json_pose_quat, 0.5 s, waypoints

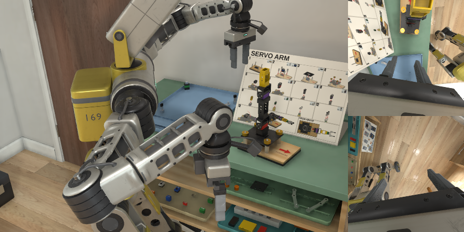R 219 -409 249, 0 0 -100, 0 -100 0, 110. L 420 259 304, -1 0 -100, -83 -56 1, 46. Base. Camera 95 -1193 876, 5 88 -46, 99 -8 -6
{"right": {"position": [0.219, -0.409, 0.249], "rotation": [0.000, -1.000, 0.000, -0.001], "gripper": 0.110}, "left": {"position": [0.420, 0.259, 0.304], "rotation": [0.003, 0.883, -0.470, -0.003], "gripper": 0.046}, "base": [0.000, 0.000, 0.000]}

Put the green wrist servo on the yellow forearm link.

{"right": {"rotation": [0.000, -1.000, 0.000, 0.000]}, "left": {"position": [0.414, 0.276, 0.296], "rotation": [0.007, 0.891, -0.454, 0.005], "gripper": 0.020}}
